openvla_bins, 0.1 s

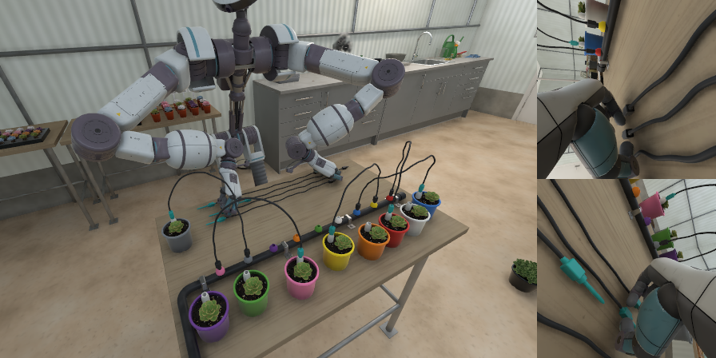R -183 130 968, -44 85 27, 46 48 -75, 11, tips 24 36 134, 26 80 136, 9 54 93. L 301 -16 1167, 47 28 84, -77 -33 55, 18, tips 24 -32 133, 26 -85 135, 8 -54 93. Base. Camera 637, -3 -84 -54

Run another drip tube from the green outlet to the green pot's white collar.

128 129 128 128 128 128 23 128 128 128 128 128 128 128 128 128 128 128 128 128 128 128 38 128 128 128 128 128 128 128 128 128 128 128 128
